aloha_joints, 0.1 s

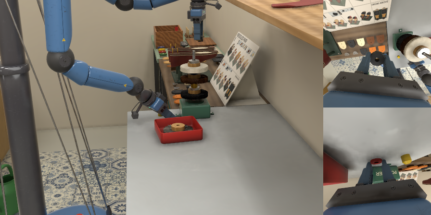R joints -14 -11 79 0 -24 0, 476 -116 19, 68 17 -71, -24 97 0, 28. L joints -13 49 56 0 -106 160, 679 77 308, 0 0 -100, -54 -84 0, 38. Torso joints 826. Base. Camera -56 -1913 682, 25 91 -32, 96 -28 -4
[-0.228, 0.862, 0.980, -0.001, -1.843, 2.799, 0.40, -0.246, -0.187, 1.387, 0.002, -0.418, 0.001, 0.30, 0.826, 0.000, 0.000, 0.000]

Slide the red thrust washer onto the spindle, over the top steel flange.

[-0.228, 0.861, 0.982, -0.001, -1.844, 2.800, 0.30, -0.246, -0.198, 1.424, 0.002, -0.444, 0.000, 0.00, 0.826, 0.000, 0.000, 0.000]
